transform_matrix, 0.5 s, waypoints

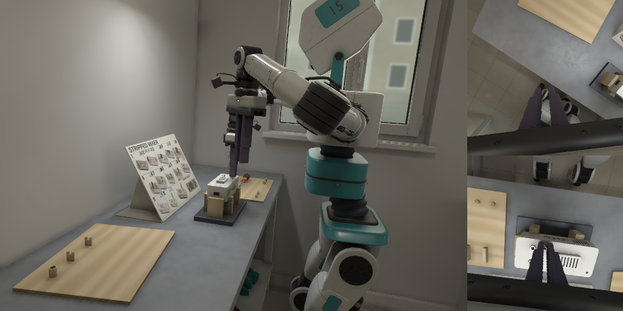R 417 -77 159, 1 0 -100, 4 100 0, 7. L 316 320 309, 1 0 -100, 65 -76 0, 15. Base. Camera 167 1175 486, 19 -96 -20, -98 -21 6
right matrix: -0.999 0.044 0.006 0.417 0.044 0.999 -0.003 -0.077 -0.006 -0.003 -1.000 0.159; gripper: 0.007
left matrix: 0.759 0.651 0.009 0.316 0.651 -0.759 0.002 0.320 0.008 0.004 -1.000 0.309; gripper: 0.015
base: 0.000 0.000 0.000

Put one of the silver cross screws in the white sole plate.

right matrix: -0.999 0.043 -0.004 0.416 0.043 0.999 0.000 -0.077 0.004 0.000 -1.000 0.150; gripper: 0.017
left matrix: 0.759 0.651 0.007 0.318 0.651 -0.759 0.002 0.320 0.006 0.003 -1.000 0.308
